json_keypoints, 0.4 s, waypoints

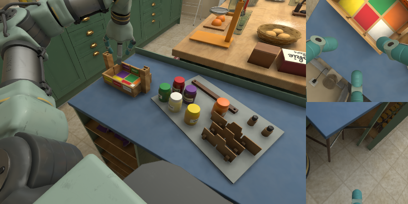R 289 -436 198, 64 52 -56, 54 -83 -15, 142, tips 0 -82 147, 71 41 147, -71 41 147. L 451 506 210, 4 31 -95, 97 -25 -4, 59, tips 0 38 147, 32 -19 146, -32 -19 146. Base. Head 38 46. Camera 88 50 520, 55 43 -72, 61 -79 0
{"right": {"points": [212.0, -498.3, 266.0, 245.0, -368.7, 210.5, 332.6, -502.9, 186.0], "thumb": [0.0, -81.8, 146.7], "index": [70.7, 40.8, 146.7], "middle": [-70.7, 40.8, 146.7]}, "left": {"points": [446.0, 469.3, 324.3, 489.1, 496.4, 208.7, 413.0, 515.7, 211.5], "thumb": [0.0, 37.6, 146.8], "index": [32.2, -18.5, 146.3], "middle": [-32.1, -18.8, 146.2]}, "base": [0.0, 0.0, 0.000], "head": [0.659, 0.803]}

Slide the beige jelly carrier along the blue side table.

{"right": {"points": [212.0, -498.1, 266.1, 245.1, -368.5, 210.7, 332.7, -502.6, 186.2]}, "left": {"points": [458.2, 488.9, 228.5, 494.7, 546.8, 122.3, 415.6, 542.5, 122.3], "index": [32.0, -18.7, 146.3], "middle": [-32.3, -19.0, 146.3]}, "base": [0.1, 0.1, 0.000]}
